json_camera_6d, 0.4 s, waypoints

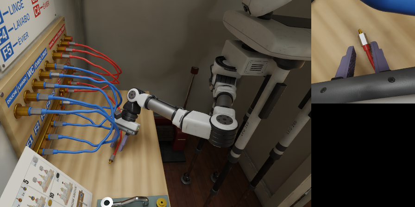R -161 179 829, -37 93 0, -91 -36 21, 29. Camera 709, 12 -79 -60
{"arm": {"position": [-0.161, 0.179, 0.829], "rotation": [-0.198, -0.084, -0.977, -0.907, -0.364, 0.215], "gripper": 0.029}}

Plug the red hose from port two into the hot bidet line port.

{"arm": {"position": [-0.177, 0.220, 0.833], "rotation": [-0.211, -0.083, -0.974, -0.901, -0.370, 0.226], "gripper": 0.000}}
